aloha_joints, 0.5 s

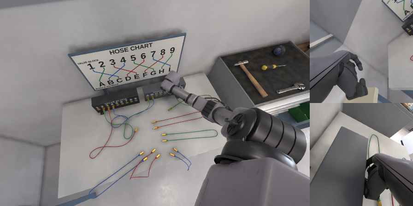R joints 4 34 71 22 -92 144, 340 -578 43, 29 12 -95, -85 -43 -31, 0, tips 8 39 107, 22 55 110, 5 45 63, -12 43 56, -28 40 51. L joints -25 15 140 0 -50 0, 403 313 295, 48 16 -86, -87 21 -44, 12, tips 16 -28 108, 23 -66 109, 5 -43 74, -11 -40 66, -27 -38 59. Torso joints 601. Base. Head -58 62. Camera 192 -54 895, 24 -40 -88, -85 -52 0
[-0.438, 0.269, 2.443, 0.003, -0.869, 0.004, 0.12, 0.016, -0.028, 0.108, 0.023, -0.066, 0.109, 0.005, -0.043, 0.074, -0.011, -0.040, 0.066, -0.027, -0.038, 0.059, 0.069, 0.585, 1.232, 0.389, -1.607, 2.517, 0.00, 0.008, 0.039, 0.107, 0.022, 0.055, 0.110, 0.005, 0.045, 0.063, -0.012, 0.043, 0.056, -0.028, 0.040, 0.051, 0.601, 0.000, 0.000, 0.000, -1.018, 1.083]

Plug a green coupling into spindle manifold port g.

[-0.439, 0.276, 2.443, 0.002, -0.867, 0.011, 0.12, 0.016, -0.028, 0.108, 0.023, -0.066, 0.109, 0.005, -0.043, 0.074, -0.011, -0.040, 0.066, -0.027, -0.038, 0.059, 0.023, 0.581, 1.279, 0.391, -1.592, 2.538, 0.00, 0.018, 0.055, 0.097, 0.020, 0.035, 0.096, 0.005, 0.045, 0.063, -0.012, 0.043, 0.056, -0.028, 0.040, 0.051, 0.601, 0.000, 0.000, 0.001, -1.017, 1.083]
